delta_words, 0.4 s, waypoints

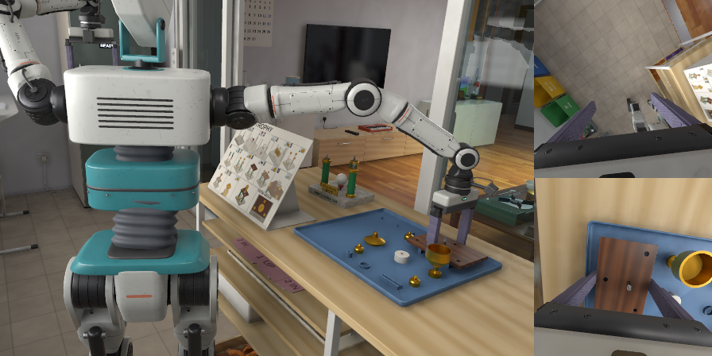R 513 537 1085, 0 100 0, -85 0 -52, 116. L -569 185 1514, 0 100 0, 99 0 11, 128. Base. Camera 567, 1 32 95, 100 -5 0

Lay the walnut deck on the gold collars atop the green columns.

R left 16 up 43 away 34 tipaway 0 close 6 L right 0 B500500500
